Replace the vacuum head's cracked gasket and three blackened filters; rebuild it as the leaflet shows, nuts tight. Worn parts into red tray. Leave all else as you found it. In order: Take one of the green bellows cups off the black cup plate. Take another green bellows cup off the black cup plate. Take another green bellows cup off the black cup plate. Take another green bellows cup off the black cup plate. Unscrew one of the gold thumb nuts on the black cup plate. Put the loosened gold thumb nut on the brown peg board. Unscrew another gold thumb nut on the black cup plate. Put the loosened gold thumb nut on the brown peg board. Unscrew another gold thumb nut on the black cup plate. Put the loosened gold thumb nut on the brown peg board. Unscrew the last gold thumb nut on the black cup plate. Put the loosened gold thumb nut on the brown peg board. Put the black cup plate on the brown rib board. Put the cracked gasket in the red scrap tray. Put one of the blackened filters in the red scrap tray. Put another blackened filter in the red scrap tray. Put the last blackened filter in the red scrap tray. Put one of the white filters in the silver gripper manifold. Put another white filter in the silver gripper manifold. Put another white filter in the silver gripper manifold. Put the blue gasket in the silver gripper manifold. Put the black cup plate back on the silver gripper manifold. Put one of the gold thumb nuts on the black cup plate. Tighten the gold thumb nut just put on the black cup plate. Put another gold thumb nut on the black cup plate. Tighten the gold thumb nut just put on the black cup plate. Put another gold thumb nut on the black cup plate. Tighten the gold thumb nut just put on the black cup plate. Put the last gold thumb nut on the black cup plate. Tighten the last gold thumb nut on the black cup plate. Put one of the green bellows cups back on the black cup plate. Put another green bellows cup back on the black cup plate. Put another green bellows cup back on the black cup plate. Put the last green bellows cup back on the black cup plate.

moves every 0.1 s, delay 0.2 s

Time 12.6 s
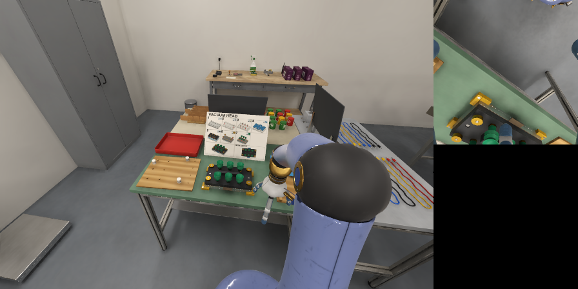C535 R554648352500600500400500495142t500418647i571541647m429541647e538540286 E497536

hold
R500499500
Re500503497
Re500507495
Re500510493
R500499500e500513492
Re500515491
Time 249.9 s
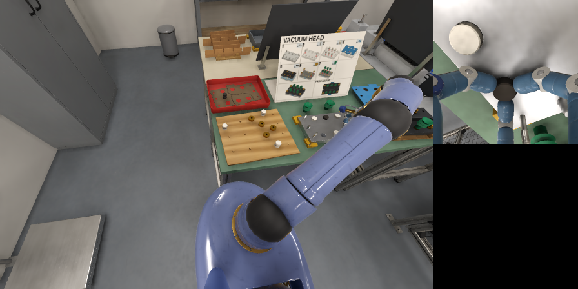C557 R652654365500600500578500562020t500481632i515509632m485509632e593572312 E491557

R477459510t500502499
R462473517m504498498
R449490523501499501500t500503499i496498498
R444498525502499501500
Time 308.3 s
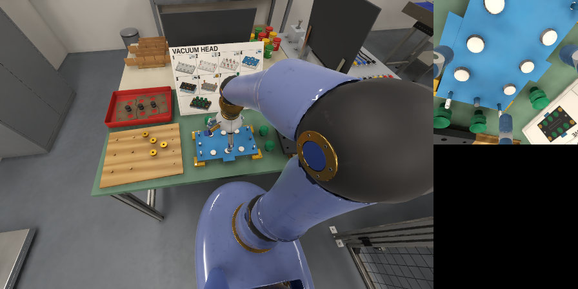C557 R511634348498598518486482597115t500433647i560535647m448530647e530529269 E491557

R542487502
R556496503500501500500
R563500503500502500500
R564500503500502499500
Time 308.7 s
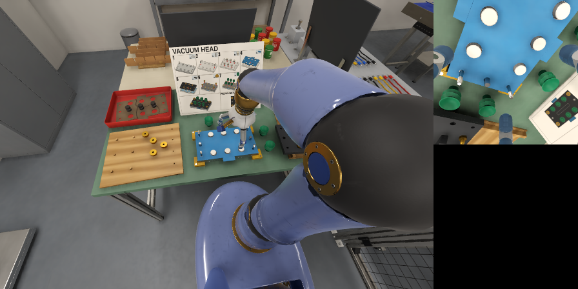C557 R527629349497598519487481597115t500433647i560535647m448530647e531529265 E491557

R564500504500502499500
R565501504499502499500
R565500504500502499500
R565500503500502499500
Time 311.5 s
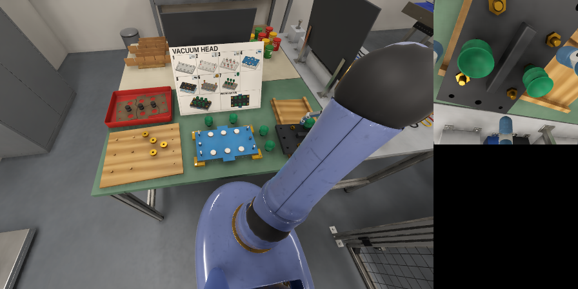C557 R603635353499598518495482598123t500422647i557533647m444533647e551534292 E491557

R499526500
R500518500
R500509500
hold
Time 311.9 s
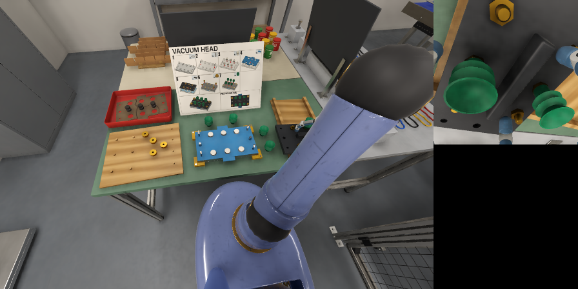C557 R603646353499598518495482598123t500422647i557533647m443533647e555537296 E491557

hold
hold
Rt500514501i482490500m518490500
hold
Rt500514500
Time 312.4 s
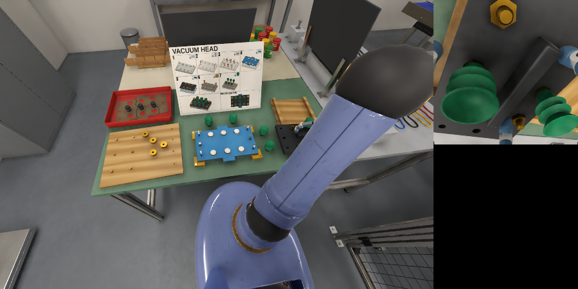C557 R603647353499598518495482598123t500422647i557533647m444533647e555537297 E491557

Rt500512499i489493499m511492499
Rt500514500i487489499m513488498
Rt500520499i484486497m516484496
Rt500528499i484483496m517481495
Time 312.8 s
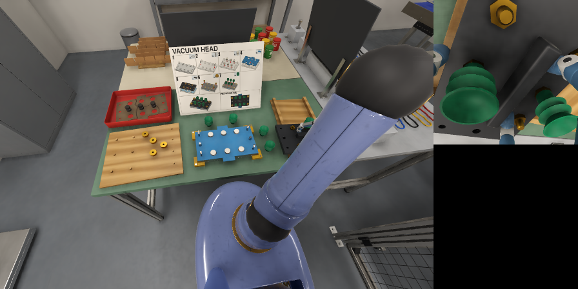C557 R603647353499598518495481598097t500430646i542527647m458527647e555537297 E491557

Rt500535499i485481495m516479494
Rt500542498i486479495m516476494
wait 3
Rt500517503i501495500m500494501
R500498500t500526502i502492499m500492500
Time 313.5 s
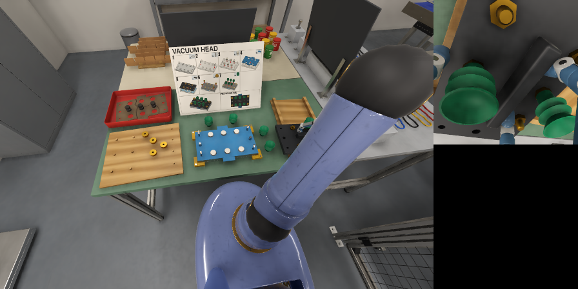C557 R603647353499598518495482598094t500431645i539527647m460527647e555537297 E491557

Rt500533502i502489499m500489500
Rt500538501i502485499m502484499
Rt500540499i500480498m502479498
Rt500543497i499476497m504475496
R500496500
R500484500501499500500
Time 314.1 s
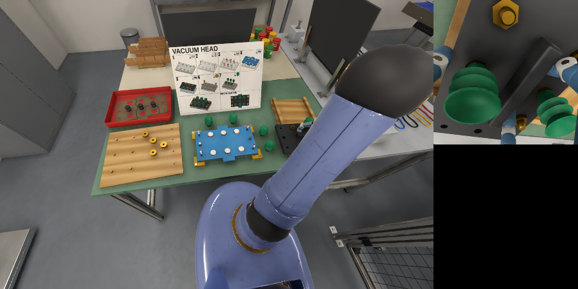C557 R603647353499598517495482598093t500433647i540527647m460528647e555537297 E491557

R497471500
R484460498501499500500
R469456497501499500500
R452469496501499500500
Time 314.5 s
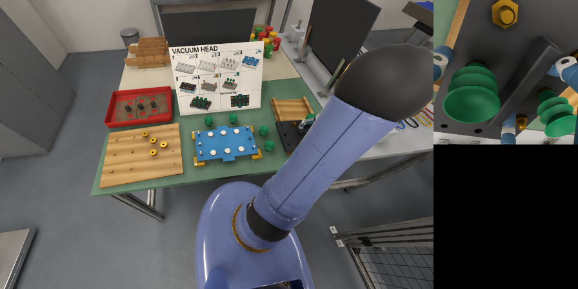C557 R600637353499598518494482598093t500433647i540527647m461528647e550534292 E491557

R441488496501498501500
R436497497500498501500t500510500i498494500m500493500
R436497496t500517499i497490499m501488499
R435497495500498501500t500524497i495486498m501484498
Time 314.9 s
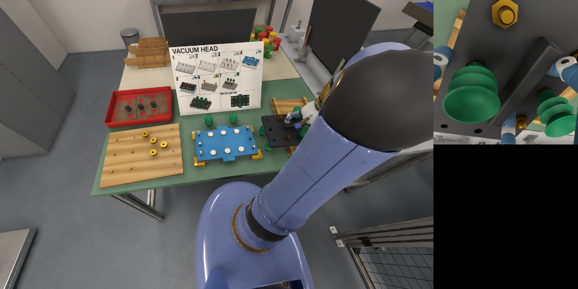C557 R577630351499598518492482598093t500432646i540527647m461528647e539530279 E491557

R436498496t500531497i495483497m502480496
R437498497501498501500t500537497i494480496m503477495
R435497496501498501500t500542498i495477495m504475494
R436497495500498501500
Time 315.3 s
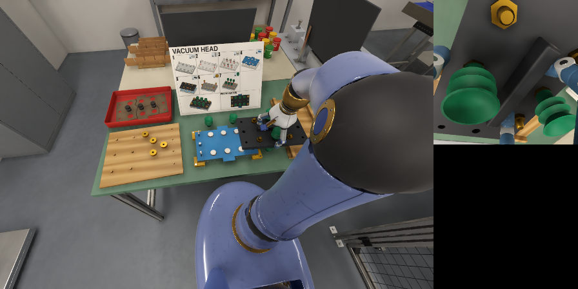C557 R549631350499598518490482598093t500431644i539526647m459526646e533529269 E491557

R437497496500498501500
R439498497
R446500497501498501500
R462506498
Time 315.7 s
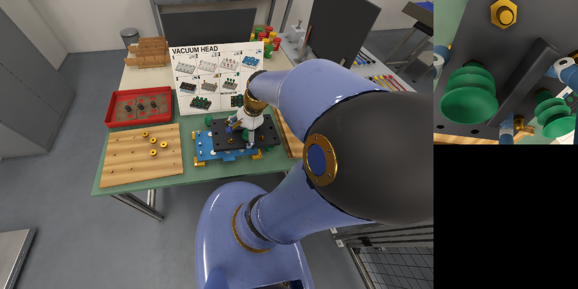C557 R522631348499598518488482598093t500431644i538526646m459525646e531529266 E491557

R479510499
R492507499
hold
hold
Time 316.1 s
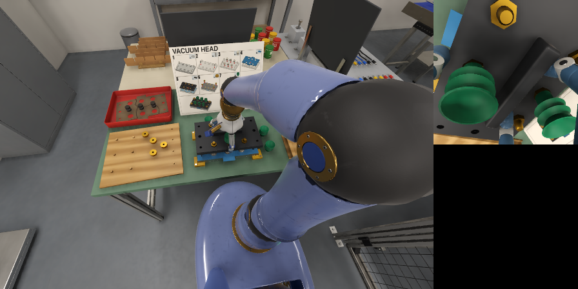C557 R511635347498598518487482597093t500431644i538526646m459525646e530529269 E491557

hold
R500497500
hold
R500497500
R500498500
hold
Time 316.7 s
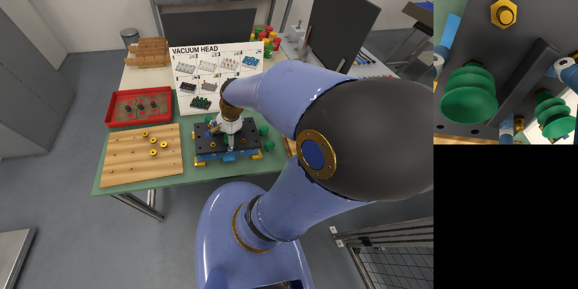C557 R511635348498598518486481597093t500431644i538526646m459525646e530529270 E491557

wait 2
R500498500
R500500500500499501500
R500502500500498501500
R500502500500499500500
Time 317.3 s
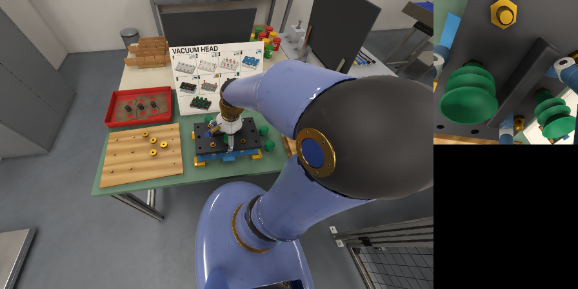C557 R511636348498598518486481597093t500431644i538526646m459525646e530529271 E491557

R500502499
R500502499
R500503500
R500502500
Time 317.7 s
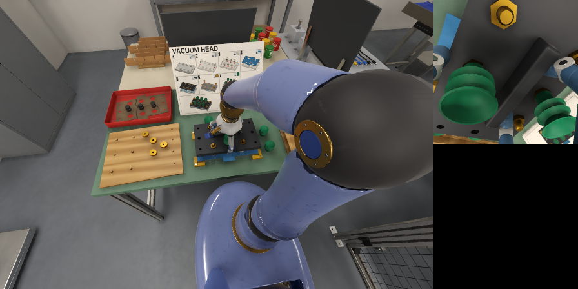C557 R511638348497598518485482597093t500431644i538526646m459525646e530529272 E491557

R500502499
R500502499
R500503500
R500503500
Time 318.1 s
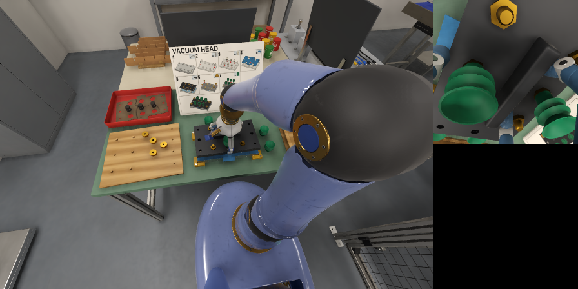C557 R511640348497598518485482597093t500431644i538526646m459525646e531529274 E491557

R500502499
R500502499
R500502500
R500502500
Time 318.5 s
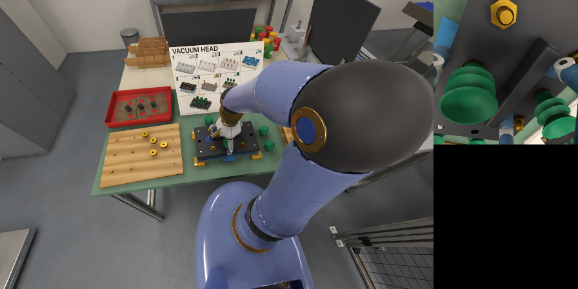C557 R511643348497598518485482597093t500431644i538526646m459525646e531529276 E491557

R500502500
R500503499
R501503499
R501502499
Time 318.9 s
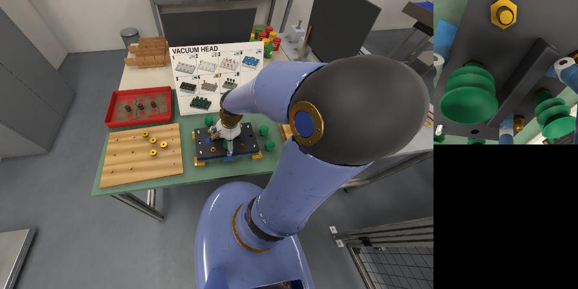C557 R511645348497598518485482597093t500431644i538526646m459525646e531530278 E491557

R500501500
R500501500
hold
hold
